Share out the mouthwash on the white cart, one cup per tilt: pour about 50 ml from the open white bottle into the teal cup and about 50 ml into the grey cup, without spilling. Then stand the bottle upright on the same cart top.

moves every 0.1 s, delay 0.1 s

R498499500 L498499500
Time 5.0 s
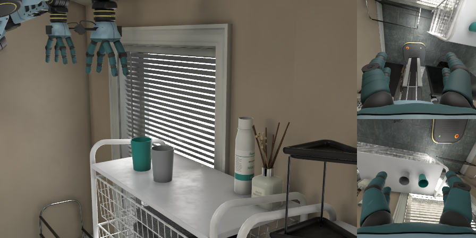C511 R449521548500600500431500572112t519434631i519566631m481566631r481434631e399473491 L392519639500600500569500428112t519566631i519434631m481434631r481566631e328481678

R499500501501500500500
R502503504504500500500
R508509509510499499500
R515517517517499498500e502510496
R524523524525500496500e502513495
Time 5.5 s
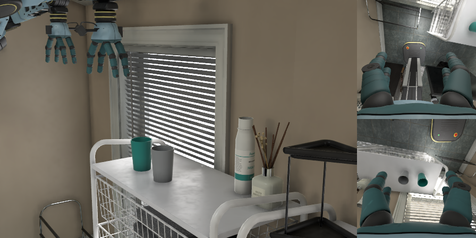C511 R450522550500600504430497572112t519434631i519566631m481566631r481434631e399474491 L392519639500600500569500428112t519566631i519434631m481434631r481566631e328481678

R534528529532502493500
R544530531537504489500
R554531530539508485500
R564532523539513480500e505529494
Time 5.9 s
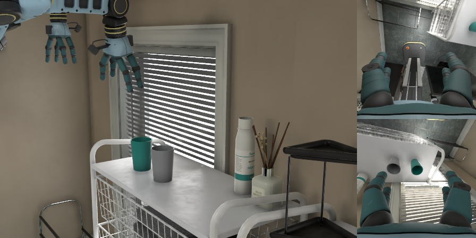C511 R460530559505594533430479569112t519434631i519566631m481566631r481434631e400479489 L392519639500600500569500428112t519566631i519434631m481434631r481566631e328481678

R572533512536518475500e506532495
R577534497531523471500e507532497
R576537481524528468500e506530498
R571539464515532467500 L498500500
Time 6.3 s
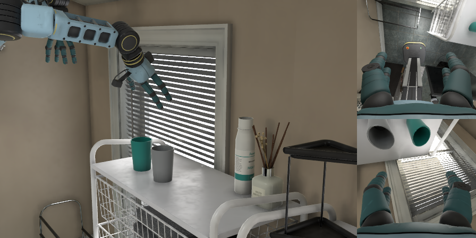C511 R485541565536566566435467569112t519434631i519566631m481566631r481434631e402491488 L392519639500600500569500428112t519566631i519434631m481434631r481566631e328481678

R562541450507534468500
R550540441500534470500
R538537437494533473500e509519504
R527532438490530477500e509514505
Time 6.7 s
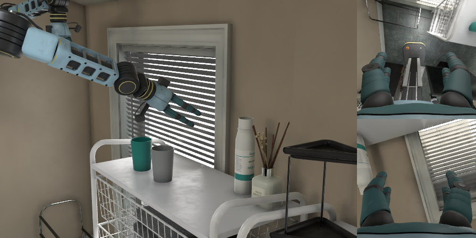C511 R506553551574542552453478585112t519434631i519566631m481566631r481434631e404498488 L392519639500600500569500428112t519566631i519434631m481434631r481566631e328481678

R517526443488526482500e508512505 Le501501499
R510519453489520486500e506509506
R504512466491515491500e505507504
R501506480
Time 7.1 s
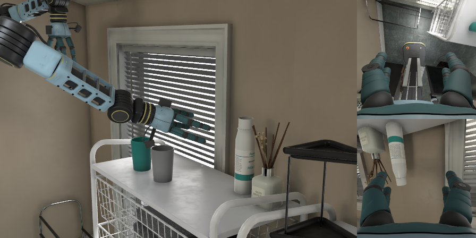C511 R512561535591531528472494596112t519434631i519566631m481566631r481434631e406501489 L392519639500600500569500428112t519566631i519434631m481434631r481566631e328481678

R499503490497505497500
R499500496
hold
hold
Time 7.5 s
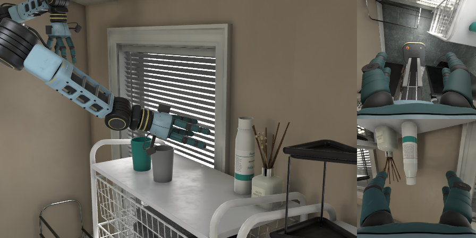C511 R513563530594528520479500598112t519434631i519566631m481566631r481434631e406502490 L392519639500600500569500428112t519566631i519434631m481434631r481566631e328481678

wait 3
R497498501
hold
hold
R498498500
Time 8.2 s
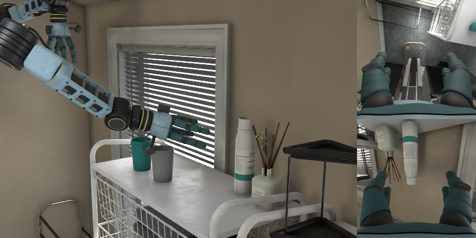C511 R513562530594527519480500598112t519434631i519566631m481566631r481434631e406502490 L392519639500600500569500428112t519566631i519434631m481434631r481566631e328481678

R498498500
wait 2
R501500502500502501500t500507500i500493500m500493500r500507500
R505502504500505501500t500512500i500488500m500488500r500512500
R513506507500510502500t500511500i500489500m500489500r500511500
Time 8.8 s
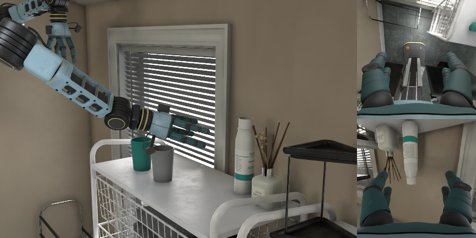C511 R513562530594528519481500598108t519438631i519562632m481562632r481438631e406502490 L392519639500600500569500428112t519566631i519434631m481434631r481566631e328481678

R520510510500514503500t500511500i500489500m500489500r500511500
R528515511500519505500t500504500i500497500m500497500r500503500
R533518511500521506500t500509500i500486501m500486501r500514501
R538520508500522506500t500503500i500497500m500497500r500503500
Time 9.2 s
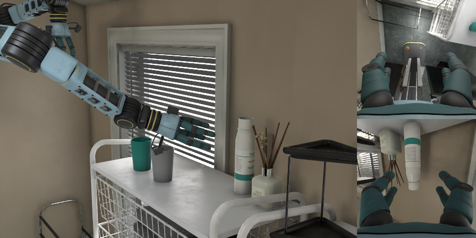C511 R522567533595532502498499600083t519451631i519550632m481550632r481450632e416505499 L392519639500600500569500428112t519566631i519434631m481434631r481566631e328481678

R541519505500522505500t500503499i500497499m500497499r500503499
R541516501500519504500t500507500i500491500m500491500r500509500
R539513498500515504500t500520499i500471497m500471497r500529497
R534509496500510502500t500499500i500501499m500501499r500499499
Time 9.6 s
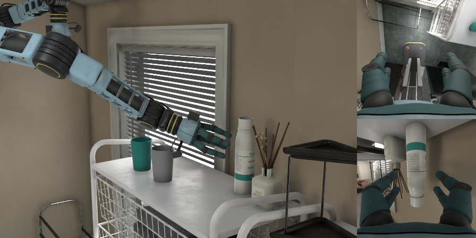C511 R534573533592536484517500599069t519457631i519543632m481543632r481457632e424509511 L392519639500600500569500428112t519566631i519434631m481434631r481566631e328481678

R528506495500506501500i500509499m500509499r500491499
R520503496
R513500497
R507498498
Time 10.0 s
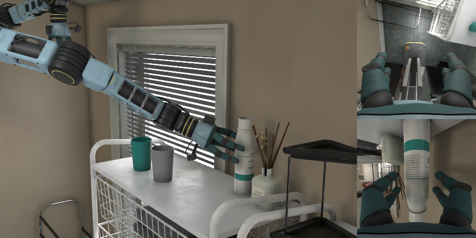C511 R543575531590538478524500597075t519454631i519545631m481545631r481455631e429515526 L392519639500600500569500428112t519566631i519434631m481434631r481566631e328481678

hold
hold
hold
hold
Rt500505500i500495500m500495500r500506500
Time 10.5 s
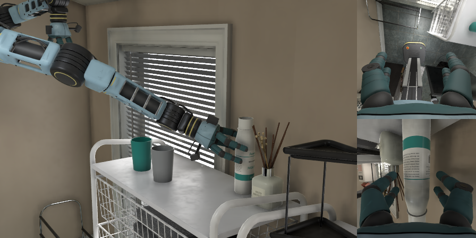C511 R544575531590538478524500597076t519454631i519546631m481546631r481454631e430516527 L392519639500600500569500428112t519566631i519434631m481434631r481566631e328481678

hold
Rt500505500i500494500m500495500
Rt500505500i500495500m500495500r500505500
Rt500505500i500495500m500495500r500505500
Rt500505500i500495500m500495500r500505500
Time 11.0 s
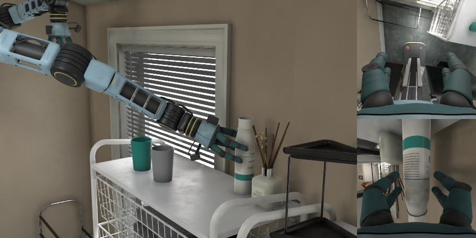C511 R544575531590538478524500597063t519461631i519540631m481540631r481460631e430516527 L392519639500600500569500428112t519566631i519434631m481434631r481566631e328481678

Rt500505500i500495500m500495500r500505500
Rt500505500i500495500m500495500r500505500
Rt500505500i500495500m500495500r500505500
Rt500505500i500495500m500495500r500505500
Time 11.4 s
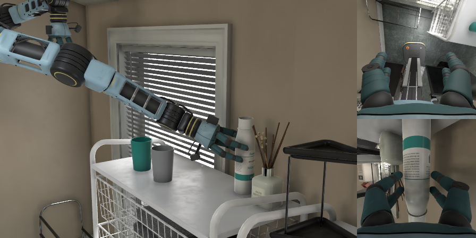C511 R544575531590538478524500597053t519466631i519535631m481536631r481465631e430516527 L392519639500600500569500428112t519566631i519434631m481434631r481566631e328481678

Rt500505500i500495500m500495500r500505500
Rt500501500i500499500m500499500r500501500
Rt500506498i500490498m500489498r500510498
Rt500512497i500480495m500479495r500519495
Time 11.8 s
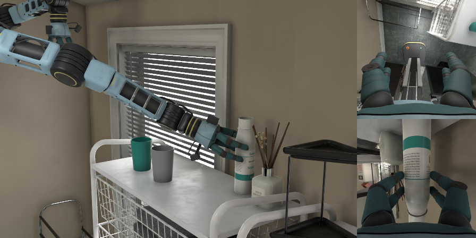C511 R544575531590538478524500597047t519469631i519533631m481534631r481468631e430516527 L392519639500600500569500428112t519566631i519434631m481434631r481566631e328481678

Rt500517496i500473493m500473493r500526493
Ri500475493
hold
hold
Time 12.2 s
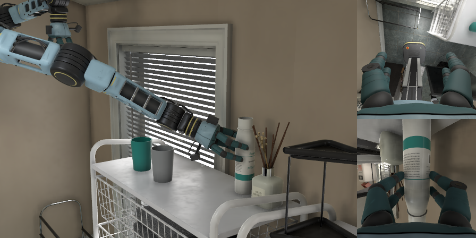C511 R544575531590538478524500597043t519471631i519531631m481532631r481469631e430516527 L392519639500600500569500428112t519566631i519434631m481434631r481566631e328481678

R497495500499500501500t500515496 L503498498500501497500
R496491500498499503500 L508496495501502495500
R491484502495498506500 L518492490501505490500
R483478505493496508500e497475478 L527489485501507485500
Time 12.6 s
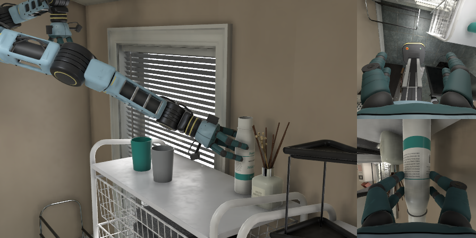C511 R544574531589539478524502597043t519471630i519531631m481532631r481469631e430514525 L394519638503600500568499427112t519566631i519434631m481434631r481566631e329480677

R471472510491493510500 L534486481502508481500
R460469514490489511500 L538484479502509479500
R452470518489487512500 L540484478502510478500
R447470520489485511500 L542484478502510477500
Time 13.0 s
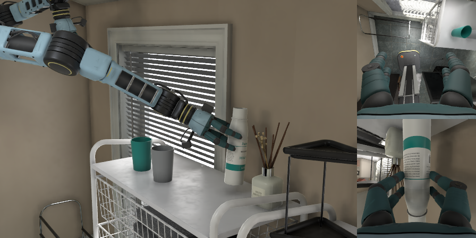C511 R536566534586546480515513598043t519471630i519531631m481532631r481469631e425505512 L406515633521598501560488421112t519566631i519434631m481434631r481566631e332479673

R445472522489484511500 L543484478502510477500
R443473522489483510500 L543484479502510476500
R442474523488483509500 L543483478502510476500
R442475523488483508500 L542483478502510476500
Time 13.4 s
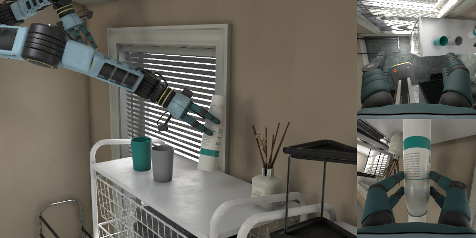C511 R521559540583554487499524597043t519471630i519531631m481532631r481469631e419503502 L418510627541591500549478416112t519566631i519434631m481434631r481566631e335478670

R442477523488483508500 L542484478502510476500
R442480522487483508500 L542484478502511476500
R442485523486483507500 L543484479502511477500
R442490523485484507500e485504489 L543484479502510477500
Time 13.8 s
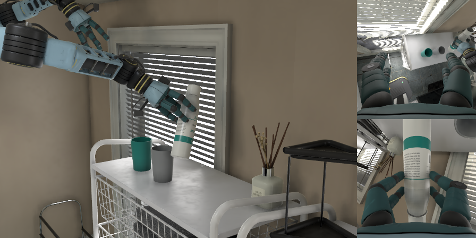C511 R503553547580560495479536591043t519471630i519531631m481532631r481469631e411503493 L433505620561579496533470411112t519566631i519434631m481434631r481566631e338479666

R443497522485484506500e489504492 L543485479502510476500
R444504522484484506500 L543485479502510476500
R447511521483485506500 L543485479502510476500
R450517520482485505500 L542485479502510477500
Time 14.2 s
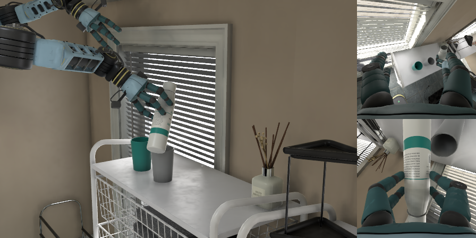C511 R486551554576565498462547579043t519471630i519531631m481532631r481469631e406503490 L447500613577562490516466407112t519566631i519434631m481434631r481566631e342481660

R454522519480487505500 L538486481502509479500
R460525517479489504500 L532488484502508482500
R468527515478491504500 L524491488501506486500
R477527511478494504500 L516494492501504489500
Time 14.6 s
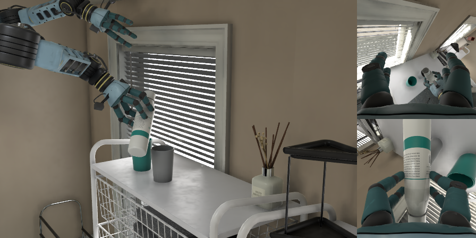C511 R472558560573568495449560562043t519471630i519531631m481532631r481469631e409503492 L460496606588545483499467406112t519566631i519434631m481434631r481566631e346485653

R485526507478496504500 L508496496
R492524504480498503500
R496521502482499502500
R497518500484500502500
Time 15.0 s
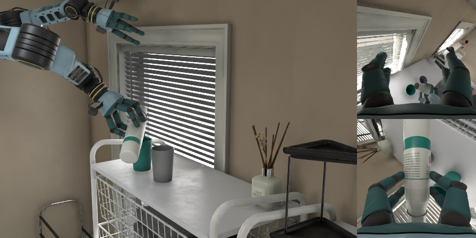C511 R466567563571568482443571542043t519471630i519531631m481532631r481469631e419504502 L465494604591537480493468406112t519566631i519434631m481434631r481566631e347486650

R498514500487500502500
R498511500489500501500
R498508500492500501500
R498506500494500501500
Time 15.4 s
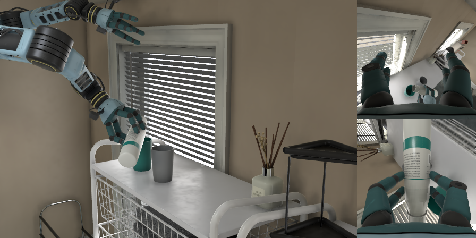C511 R466572562570567473441574532043t519471630i519531631m481532631r481469631e422505507 L465494604591536480492468406112t519566631i519434631m481434631r481566631e347486650

hold
hold
hold
R498499500499500500500
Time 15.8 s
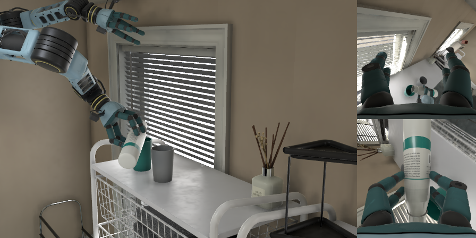C511 R466574562569566470441575529043t519471630i519531631m481532631r481470631e424506509 L465494604591536480492468406112t519566631i519434631m481434631r481566631e347486650

hold
hold
hold
hold
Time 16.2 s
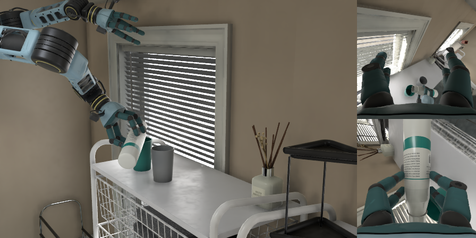C511 R466574562569566470441575528043t519471630i519531631m481532631r481470631e424506510 L465494604591536480492468406112t519566631i519434631m481434631r481566631e347486650

L497499500
L496498500
hold
L496498500
hold
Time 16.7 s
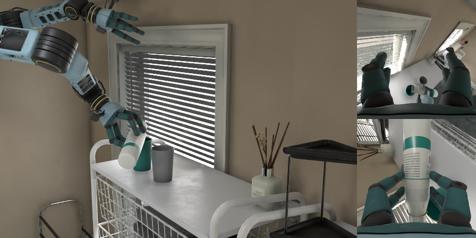C511 R466574562569566470441575528043t519471630i519531631m481532631r481470631e424506510 L465494604591536480492468406112t519566631i519434631m481434631r481566631e347486651

hold
hold
R498498500498500500500
R498498500496501500500
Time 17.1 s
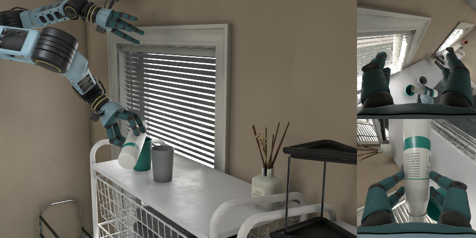C511 R466574562569566470441575528043t519471630i519531631m481532631r481470631e424506510 L465494604591536480492468406112t519566631i519434631m481434631r481566631e347486651

R498498501493501500500
R498498502492501501500 L497500500
R498498502491500501500
R498498502492500501500
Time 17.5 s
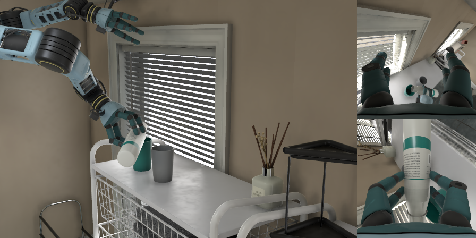C511 R466574562568564465440577524043t519471630i519531631m481532631r481470631e425506512 L465494604591536480492468406112t519566631i519434631m481434631r481566631e347486651

R498498501492500501500e507497513
R498498501493500501500
R499498501493500500500t500517496i500474493m500473493r500526493
R498498501494500500500
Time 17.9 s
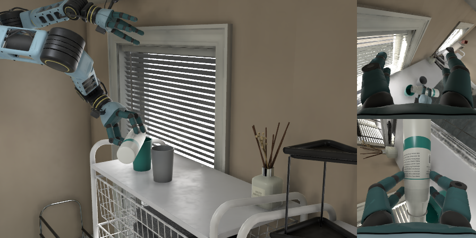C511 R466574563568562460439578517043t519471630i519531631m481532631r481470631e427506516 L465494604591536480492468406112t519566631i519434631m481434631r481566631e347486651

R498498501495500500500
R498497501496500500500
R499497501496500500500
R499496501
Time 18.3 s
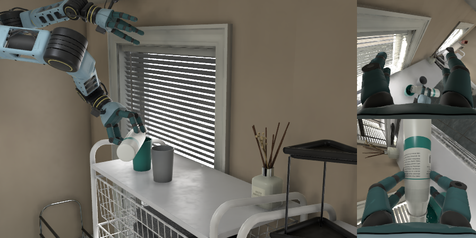C511 R466573563567560457439578513043t519472630i519531631m481533631r481470631e428506518 L465494604591536480492468406112t519566631i519434631m481434631r481566631e347486651

R499497501497500500500
hold
R498498500
hold
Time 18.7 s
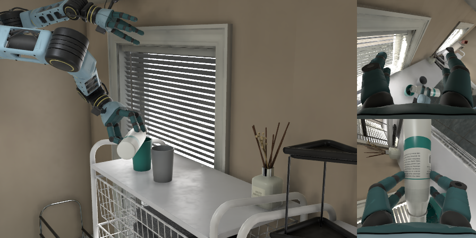C511 R466573563567559455439579511043t519472630i519531631m481533631r481470631e429506520 L465494604591536480492468406112t519566631i519434631m481434631r481566631e347486651

hold
hold
hold
hold
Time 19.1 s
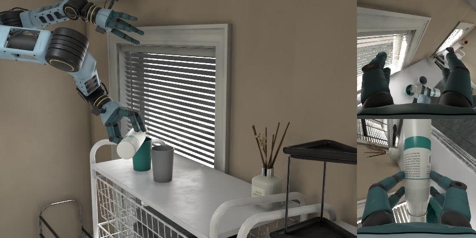C511 R466573563567559455439578511043t519472630i519531631m481533631r481470631e429506520 L465494604591536480492468406112t519566631i519434631m481434631r481566631e347486651

hold
hold
hold
hold
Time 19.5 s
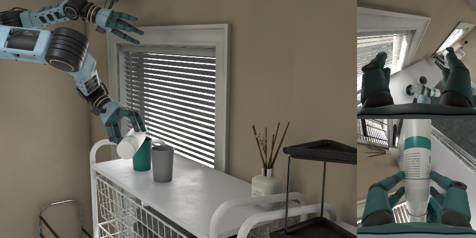C511 R466573563567559455439578511043t519472630i519531631m481533631r481470631e429506520 L465494604591536480492468406112t519566631i519434631m481434631r481566631e347486651

hold
hold
hold
hold
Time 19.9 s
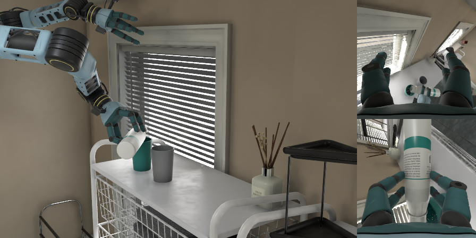C511 R466573563567559455439578511043t519472630i519531631m481533631r481470631e429506520 L465494604591536480492468406112t519566631i519434631m481434631r481566631e347486651

hold
hold
hold
hold
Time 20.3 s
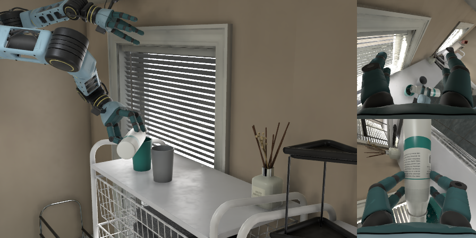C511 R466573563567559455439578511043t519472630i519531631m481533631r481470631e429506520 L465494604591536480492468406112t519566631i519434631m481434631r481566631e347486651

R498498501499500500500
hold
hold
R499498500499500500500
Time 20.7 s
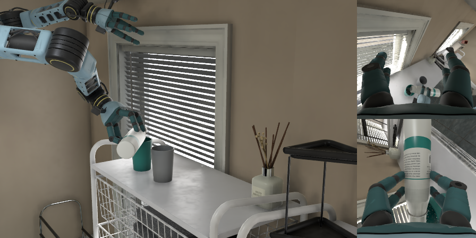C511 R466572563567558455439578510043t519472630i519531631m481533631r481470631e429506520 L465494604591536480492468406112t519566631i519434631m481434631r481566631e347486651

hold
hold
hold
hold
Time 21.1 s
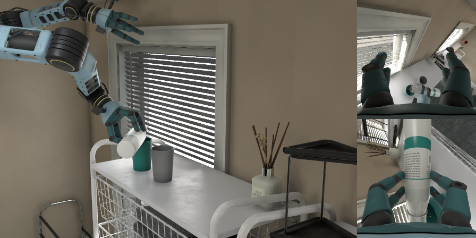C511 R466572563567558454439578510043t519472630i519531631m481533631r481470631e429506520 L465494604591536480492468406112t519566631i519434631m481434631r481566631e347486651

hold
hold
hold
hold
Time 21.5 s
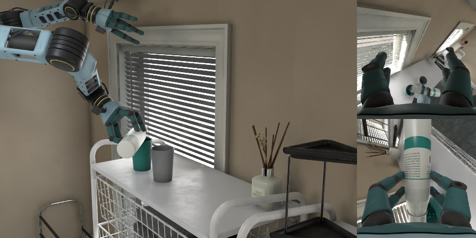C511 R466572563567558454439578510043t519472630i519531631m481533631r481470631e429506520 L465494604591536480492468406112t519566631i519434631m481434631r481566631e347486651

hold
hold
hold
R498498501499500500500
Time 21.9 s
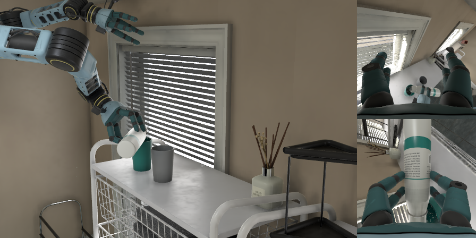C511 R466572563567558454439578510043t519472630i519531631m481533631r481470631e429506520 L465494604591536480492468406112t519566631i519434631m481434631r481566631e347486651

hold
hold
hold
hold
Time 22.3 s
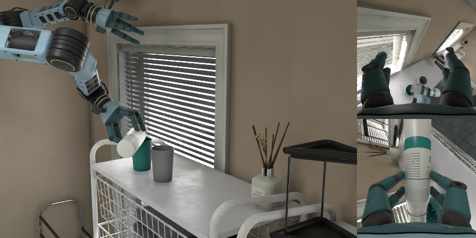C511 R466572563567558454439578509043t519472630i519531631m481533631r481470631e429506521 L465494604591536480492468406112t519566631i519434631m481434631r481566631e347486651

hold
hold
hold
hold
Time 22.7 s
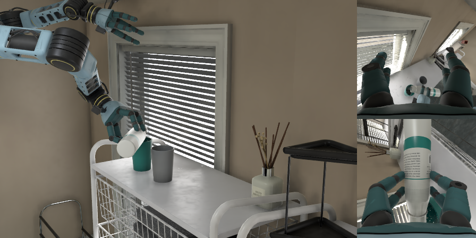C511 R466572563567558454439578509043t519472630i519531631m481533631r481470631e429506521 L465494604591536480492468406112t519566631i519434631m481434631r481566631e347486651

hold
hold
hold
hold
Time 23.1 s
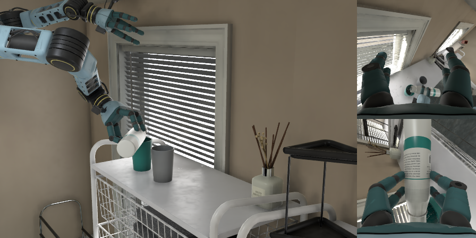C511 R466572563567558454439578509043t519472630i519531631m481533631r481470631e429506521 L465494604591536480492468406112t519566631i519434631m481434631r481566631e347486651

hold
hold
hold
hold
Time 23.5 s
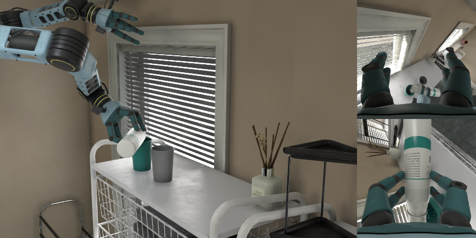C511 R466572563567558454439578509043t519472630i519531631m481533631r481470631e429506521 L465494604591536480492468406112t519566631i519434631m481434631r481566631e347486651

hold
R498498500
R498496499502500500500
R498494498505500499500
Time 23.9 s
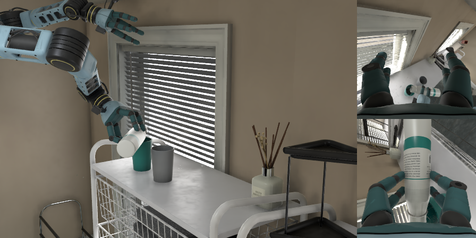C511 R466572563567558454439578510043t519472630i519531631m481533631r481470631e429506521 L465494604591536480492468406112t519566631i519434631m481434631r481566631e347486651

R498490497511500498500
R498486497517500498500
R498483497521500497500
R498482497523500497500
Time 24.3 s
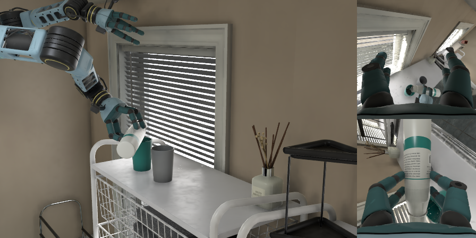C511 R466569563568563463440577522043t519472630i519531631m481533631r481470631e426504512 L465494604591536480492468406112t519566631i519434631m481434631r481566631e347486651

R498481499524500497500
R499480500524500497500
R499480500524500496500
R500480499524500496500
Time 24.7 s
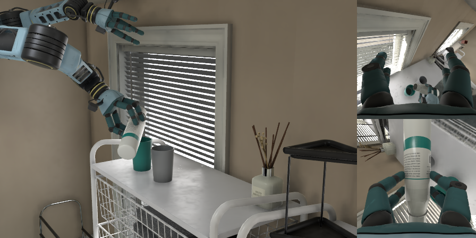C511 R466564563570568479442572539043t519472630i519531631m481533631r481470631e420503504 L465494604591536480492468406112t519566631i519434631m481434631r481566631e347486651

R501481496525500497500
R502481494525500497500
R503481491525500497500
R504480489525500496500
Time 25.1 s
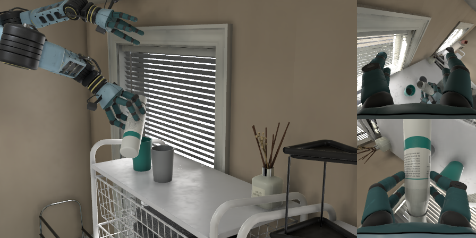C511 R467559562572569497444560557043t519472630i519531631m481533631r481470631e410503493 L465494604591536480492468406112t519566631i519434631m481434631r481566631e347486651

R505480488524500496500
R506481486524500496500
R506481485525500497500
R507482484525500497500
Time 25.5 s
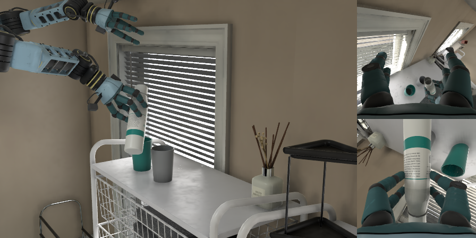C511 R469552558575564517447543573043t519472630i519531631m481533631r481470631e393504482 L464494604591536480492468406112t519566631i519434631m481434631r481566631e347486651

R509483482525500496500e457509486
R510485479523500496500e460509489
R514491474 L498499500
R517498469506500499500
